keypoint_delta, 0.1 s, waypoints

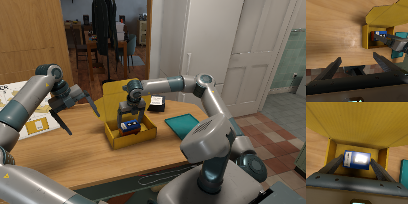R -101 649 908, -14 95 28, 89 0 46, 110. L -282 522 719, 32 94 16, 77 -35 54, 128. Base. Camera 1631, 2 49 87, 100 -5 0

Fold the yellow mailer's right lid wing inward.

R510470500491500496509500504 L485512550459505524561487476 B500500500
